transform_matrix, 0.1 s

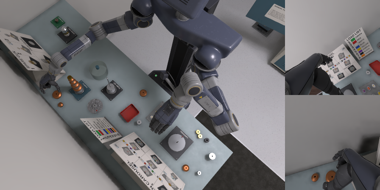R 712 -366 110, 26 33 -91, 77 -63 -1, 52, tips 15 1 124, 15 92 126, 6 44 74, -10 40 66, -22 39 60. L 427 247 411, 0 0 -100, -100 0 0, 96, tips 15 12 123, 21 -106 124, 4 -106 125, -13 -107 122, -28 -104 102. Base. Camera 633 339 1300, -23 -24 -94, -71 71 0
right matrix: 0.578 0.773 0.263 0.712 0.697 -0.635 0.334 -0.366 0.425 -0.010 -0.905 0.110; gripper: 0.052; thumb: 0.015 0.001 0.124; index: 0.015 0.092 0.126; middle: 0.006 0.044 0.074; ring: -0.010 0.040 0.066; little: -0.022 0.039 0.060
left matrix: 0.000 -1.000 -0.002 0.427 -1.000 0.000 0.000 0.247 0.000 0.002 -1.000 0.411; gripper: 0.096; thumb: 0.015 0.012 0.123; index: 0.021 -0.106 0.124; middle: 0.004 -0.106 0.125; ring: -0.013 -0.107 0.122; little: -0.028 -0.104 0.102
base: 0.000 0.000 0.000

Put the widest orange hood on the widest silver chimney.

right matrix: 0.579 0.771 0.266 0.711 0.696 -0.637 0.333 -0.376 0.426 -0.007 -0.905 0.076; middle: 0.006 0.043 0.074; ring: -0.010 0.040 0.065; little: -0.021 0.039 0.060
left matrix: 0.000 -1.000 -0.001 0.427 -1.000 0.000 0.000 0.247 0.000 0.001 -1.000 0.411
